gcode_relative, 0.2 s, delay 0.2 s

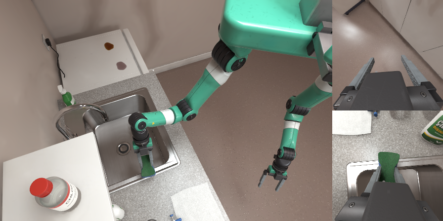R 332 -446 985, 39 18 -90, 43 -90 0, 36. L 238 200 751, 48 0 -88, 0 -100 0, 80. Base. Camera 592 -297 1909, -52 -12 -85, -23 97 0

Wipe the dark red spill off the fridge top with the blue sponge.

T1 G91 G1 X0.0 Y0.0 Z0.0 A0.0 B0.0 C0.0 S33.7
M100 (base) -12.8 -8.2 -0.1
